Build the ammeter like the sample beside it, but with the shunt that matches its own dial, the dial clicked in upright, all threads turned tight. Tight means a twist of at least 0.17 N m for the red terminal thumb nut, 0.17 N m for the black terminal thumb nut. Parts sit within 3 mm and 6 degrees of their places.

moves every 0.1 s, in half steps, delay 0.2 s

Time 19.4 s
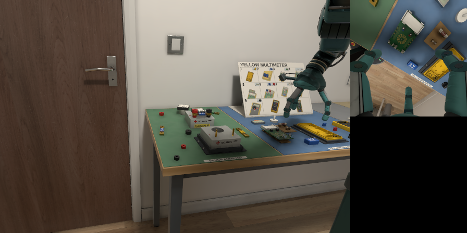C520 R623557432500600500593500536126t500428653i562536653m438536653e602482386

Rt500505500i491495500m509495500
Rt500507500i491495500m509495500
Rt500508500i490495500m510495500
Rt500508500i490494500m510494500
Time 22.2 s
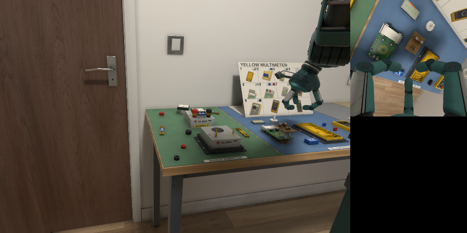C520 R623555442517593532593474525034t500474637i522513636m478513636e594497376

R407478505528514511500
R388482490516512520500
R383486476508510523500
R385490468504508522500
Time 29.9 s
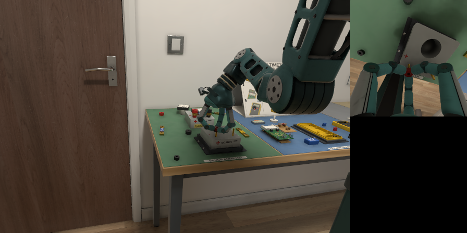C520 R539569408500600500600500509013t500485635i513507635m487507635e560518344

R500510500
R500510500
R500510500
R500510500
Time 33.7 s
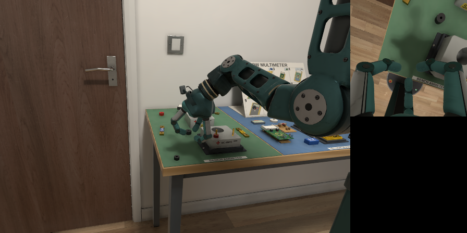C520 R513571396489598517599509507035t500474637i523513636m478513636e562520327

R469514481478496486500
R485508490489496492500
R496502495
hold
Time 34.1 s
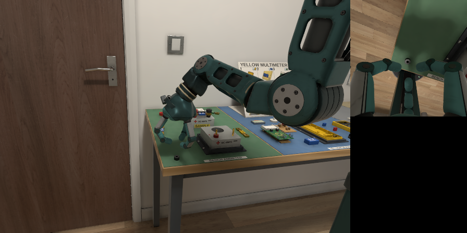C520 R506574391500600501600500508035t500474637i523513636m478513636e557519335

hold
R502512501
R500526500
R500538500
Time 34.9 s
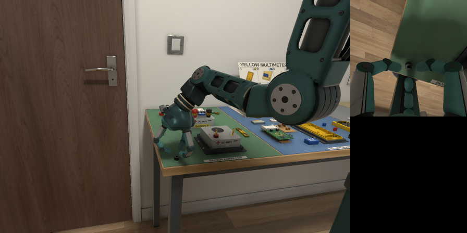C520 R506582391500600500600500508035t500474637i523513636m478513636e557519335

R500516500
R500508500
hold
hold
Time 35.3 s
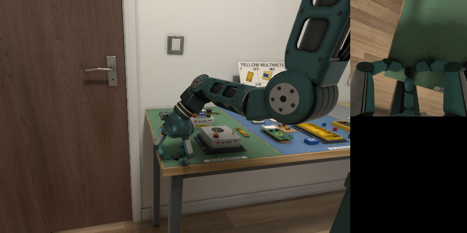C520 R506587391500600500600500508035t500474637i523513636m478513636e556519336

Rt500505500i496498500m504498500
hold
Ri496498500m504498500
Rt500503500i496498500m504498500
Rt500503500i496498500m504498500
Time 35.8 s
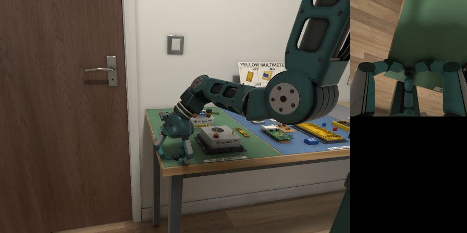C520 R506587391500600500600500508030t500478637i521512636m480512636e556519336

Rt500503500i496498500m504498500
Rt500504500i496498500m504498500
Rt500504500i496498500m504498500
Rt500504500i496498500m504498500
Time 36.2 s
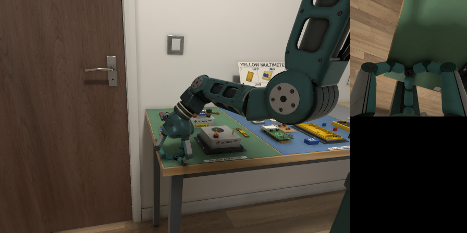C520 R506587391500600500600500508021t500481637i517510636m484509636e556519336

Rt500504500i496497500m504497500
Rt500500498i498499498m502499498
Rt500502497i495497496m505497496
Rt500504496i493496494m508496494
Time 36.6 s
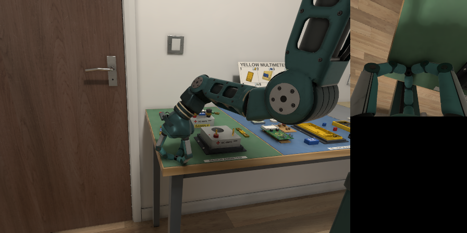C520 R506587391500600500600500508014t500485637i513508637m487508637e556519336

hold
hold
hold
R500492500
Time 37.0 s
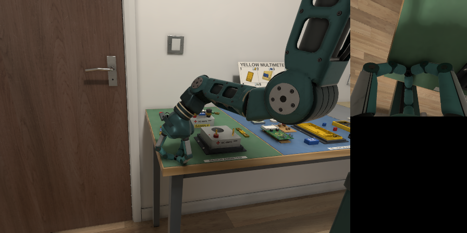C520 R506587391500600500600500508013t500485635i513507635m488507636e556519336

R502482501
R505476503504502505500
R513474505511502508500
R527470510523504517500
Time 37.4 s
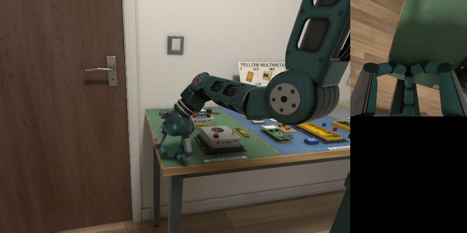C520 R506584391499600501600501508013t500485635i513507635m488507636e557519335

R540464514531508523500
R555456520537512524500
R567452527538516522500
R580452533527522512500
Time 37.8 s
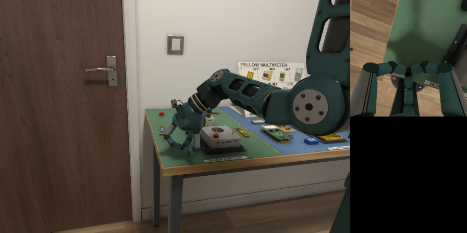C520 R512578394486597518599513505013t500485635i513507635m488507636e562520326

R586454539514524503500
R591462542506526497500
R596472542498528492500
R594482541479526489500
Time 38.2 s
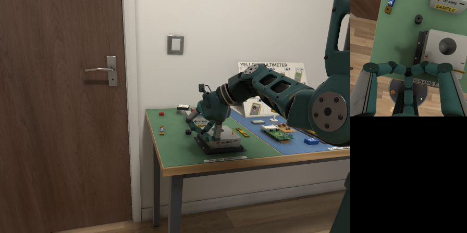C520 R531567403484591538597521490013t500485635i513507635m488507636e562518313

R586492539462522487500
R569502532454518489500
R552508525455514492500
R534508518465510493500
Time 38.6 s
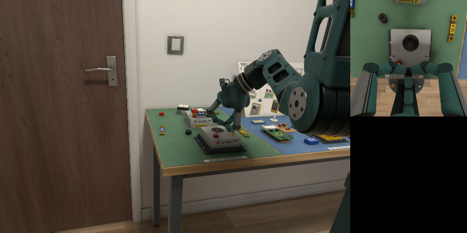C520 R549565410496598518595509471013t500485635i513507635m488507636e561520330

R519506510478506495500
R510502503489504499500
hold
hold
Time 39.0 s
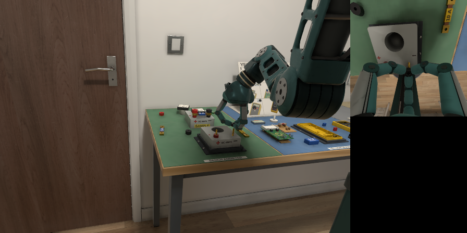C520 R555566412500600500594500466013t500485635i513507635m488507636e562519340

hold
R499502502
R499506502
R500508500
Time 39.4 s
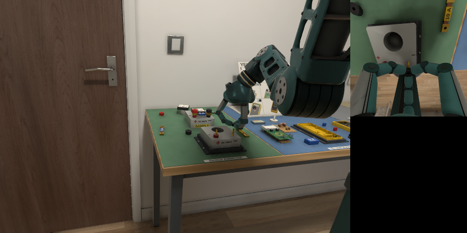C520 R555566412500600500594500465013t500485635i513507635m488507636e563519341

R499510497
R501510498
R500512500i494496496m506495495
R499512502
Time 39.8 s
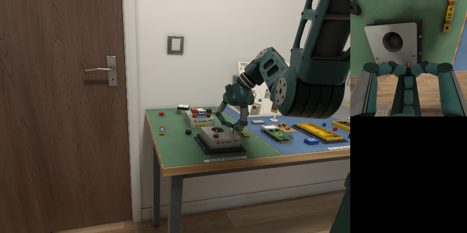C520 R555568412500600500594500465013t500485635i513507635m488507636e563519341

R500510500
R500510500
R500510500
R500510500i494496496m506495495
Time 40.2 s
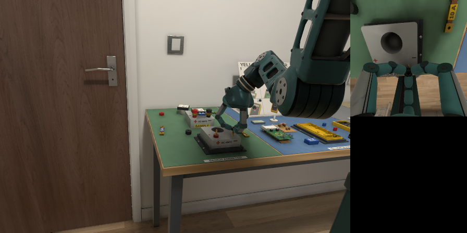C520 R555570412500600500594500465013t500485635i513507635m488507636e563519341

R500510500i494495496m506495495
R500510500i494495496m506495495
R500512500i495495496m506495495
R500512500i495495496m506495495
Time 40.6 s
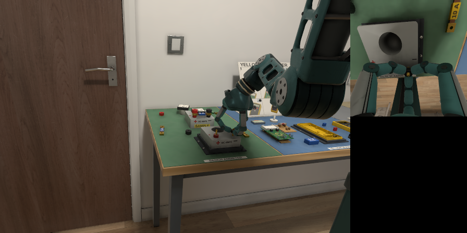C520 R555572412500600500594500465013t500485635i513507635m488507636e563519341

R500510500i495495496m506495495
R500510500i495495496m506495495
Ri495495496m506495495
Ri495495496m506495495
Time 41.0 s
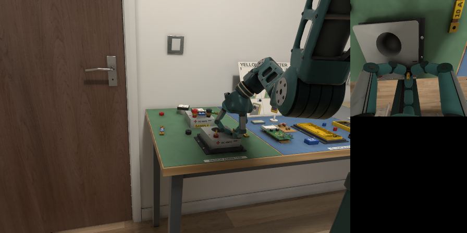C520 R555575412500600500594500465013t500485635i513507635m488507636e563519341

R500502500i495495496m506495495
Ri495495496m506495495
Rt500503499i495496497m506495496
Rt500501499i498498498m503498498
R500500500t500499500i500500501m500500501
Ri501501500m499501500
Rt500498500i502501500m498501500
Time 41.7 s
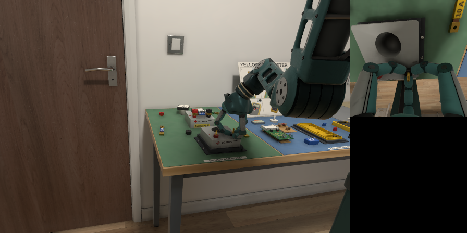C520 R555575412500600500594500465013t500485635i513507635m488507635e563519341

Rt500498500m498501500
Rt500496500i504502500m496502500
Rt500494500i506503500m494504500
Rt500494501i505503501m493504501
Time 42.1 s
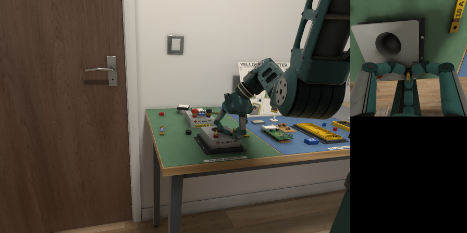C520 R555575412500600500594500465017t500482636i514508635m486508635e563519340

hold
hold
hold
Rt500498501i502501501
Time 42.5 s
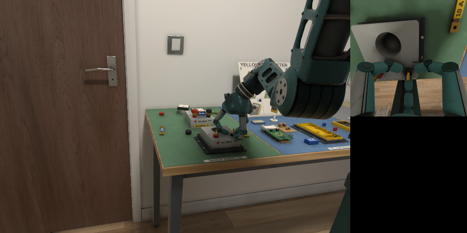C520 R555575412500600500594500465029t500477636i519511636m480511636e563519340

R500494500t500493501i507504501m494503501
R500484500t500492501i508505501m493504501
R502472501503502499500t500495500i505503500m496502500
R505462503507502499500t500500499i501501500
R516468513518510500500m501499500
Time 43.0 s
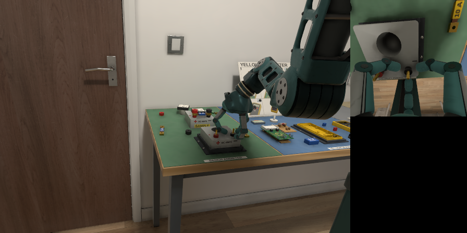C520 R555574412500600500594500465040t500471637i524514637m475514637e563519340

R532482526533520502500t500502500
R549498549539530503500
R560510570532540504500
R558518592512542507500
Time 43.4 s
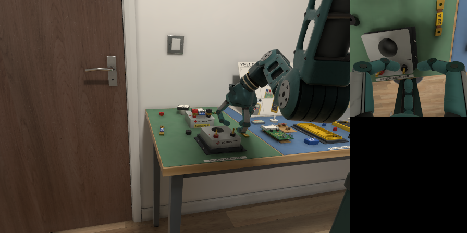C520 R558568416500599514591506458042t500471636i525515637m475515637e562519336

R548520605492540507500
R532518597474532506500
R518512573463522505500
R511504547467512503500
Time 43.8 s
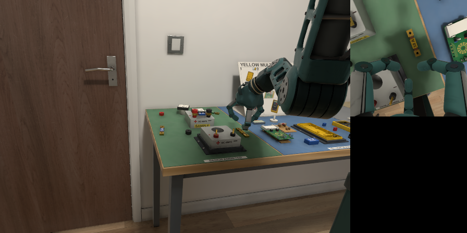C520 R571571436502598521572513432041t500471637i525515637m475514637e567516352

R507500529478506502500
R504500514490502502500
hold
hold
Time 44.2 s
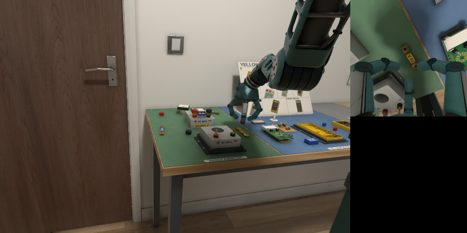C520 R573573445500600501566500425041t500471637i525515637m475514637e570510367

hold
R500514500
R500528500
R501542498
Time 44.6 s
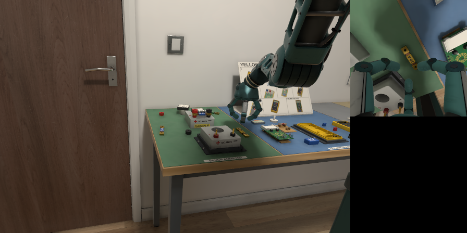C520 R573574445500600500566500425041t500471637i525515637m475514637e570509368

R501548498
R501546498
R500538500
R500528500
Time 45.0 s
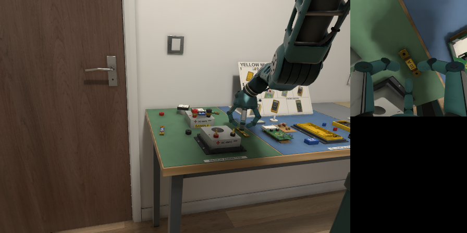C520 R573582445500600500566500425041t500471637i525515637m475514637e570509369

R500518500
R500510500
hold
hold
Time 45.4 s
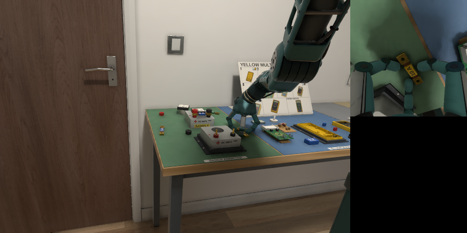C520 R573587445500600500566500425041t500471637i525515637m475514637e571507371

hold
Rt500502500i497498500m503499500
R500504500t500505500i496497500m504497500
hold
Rt500504500i496498500m504498500
Rt500503500i496498500m504498500
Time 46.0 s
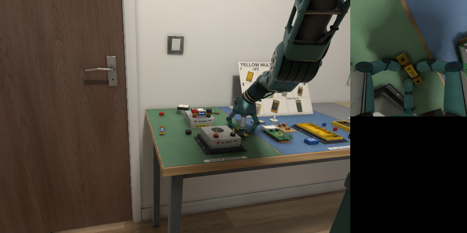C520 R573587445500600500566500425037t500473637i524514636m476514636e571507372

Ri496498500m504498500
Rt500503500i496498500m504498500
Rt500503500i496498500m504498500
Rt500504500i498499500m504498500
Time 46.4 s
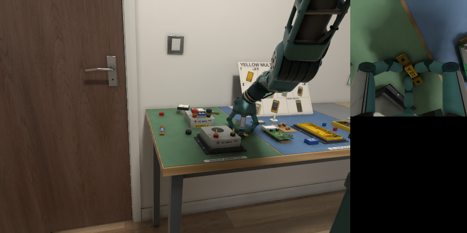C520 R573587445500600500566500425027t500477636i519511636m481511636e571507372

Rt500504500i501500500m504498500
Rt500504500m499500500
Rt500499500i499499500m501500500
Rt500500499i495497498m503498498
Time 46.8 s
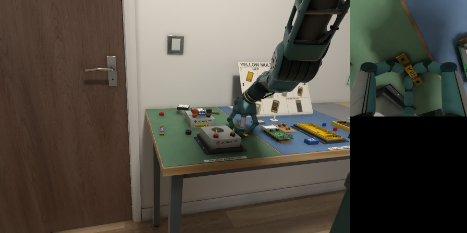C520 R573587445500600500566500425023t500481637i518510637m484509637e571507372

Rt500502498i493496496m506497497
hold
R498502499
hold
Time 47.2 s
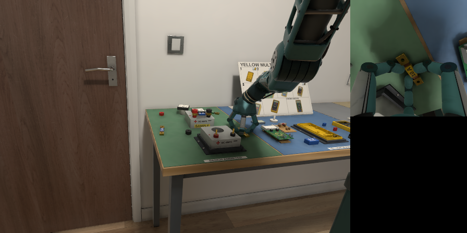C520 R574588445500600500566500425020t500482636i518510636m485509636e571507372

Rm504498498
hold
R500500500
R500494500
R500486500
R500478500503492499500m504499498
R498474499504482500500
